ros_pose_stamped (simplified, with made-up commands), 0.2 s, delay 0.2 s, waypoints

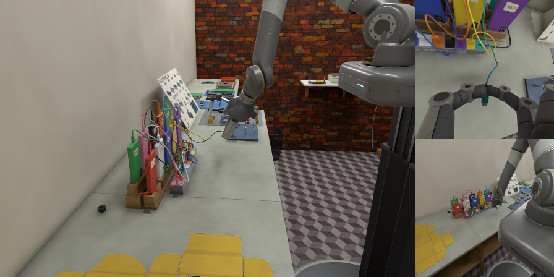R 507 -254 916, 40 -34 -85, -23 -93 27, 0, tips 0 -8 159, 30 126 156, 0 11 162, -30 126 156. Base. Camera 583 951 1338, 0 -94 -34, -100 1 -1
pose: {position: {x: 0.5066, y: -0.2540, z: 0.9160}, orientation: {x: 0.958, y: -0.086, z: 0.222, w: 0.160}}
gripper: {position: 0.0000}
thumb: {thumb_x: 0.0000, thumb_y: -0.0082, thumb_z: 0.1585}
index: {index_x: 0.0303, index_y: 0.1258, index_z: 0.1560}
middle: {middle_x: 0.0000, middle_y: 0.0111, middle_z: 0.1617}
ring: {ring_x: -0.0303, ring_y: 0.1257, ring_z: 0.1558}
base: {forward: 0.0000, left: 0.0000, turn_left: 0.000}

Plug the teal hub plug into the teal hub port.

pose: {position: {x: 0.5183, y: -0.2591, z: 0.9180}, orientation: {x: 0.931, y: -0.057, z: 0.328, w: 0.152}}
thumb: {thumb_x: 0.0000, thumb_y: 0.0015, thumb_z: 0.1505}
index: {index_x: 0.0303, index_y: 0.1278, index_z: 0.1539}
middle: {middle_x: 0.0000, middle_y: 0.0016, middle_z: 0.1568}
ring: {ring_x: -0.0303, ring_y: 0.1258, ring_z: 0.1557}
base: {forward: 0.0001, left: 0.0000, turn_left: 0.001}
